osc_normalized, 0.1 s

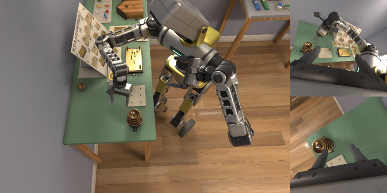R 456 -92 179, 31 16 -94, 49 -87 1, 70. L 249 68 406, 23 -85 -47, -84 -42 34, 110. Base. Camera 689 332 1118, -33 -33 -88, -70 72 -1

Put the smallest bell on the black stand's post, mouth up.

[0.017, -0.097, -0.017, 0.001, 0.000, -0.086, -0.28, 0.000, 0.000, 0.000, 0.000, 0.000, 0.000, -1.00, 0.000, 0.000, 0.000]
